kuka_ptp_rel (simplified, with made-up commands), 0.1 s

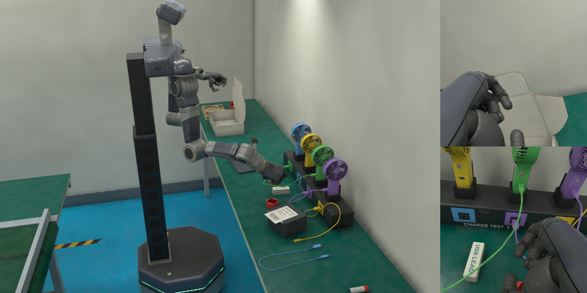R joints 64 16 -11 84 43 -80 -24, 426 -435 117, 15 42 -89, 94 -33 0, 12, tips 17 28 106, 17 66 107, 6 44 74, -10 40 66, -21 39 60. L joints 10 -3 51 137 48 -89 -15, 351 354 303, 44 -17 -88, -87 -35 -36, 17, tips 17 -25 106, 17 -70 108, 6 -44 74, -10 -41 66, -21 -39 60. Torso joints 693. Base. Camera -80 -1972 1051, 16 89 -43, 98 -19 -4

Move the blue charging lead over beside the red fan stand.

R: PTP_REL {A1 -0.02, A2 -0.15, A3 -0.03, A4 0.30, A5 -0.07, A6 -0.04, A7 0.10}
L: PTP_REL {A1 0.14, A2 0.17, A3 0.18, A4 -0.20, A5 0.17, A6 -0.18, A7 -0.23}
L: GRIP(16.8)
SET_base({forward -2.8, left -17.8, turn_left -0.38})
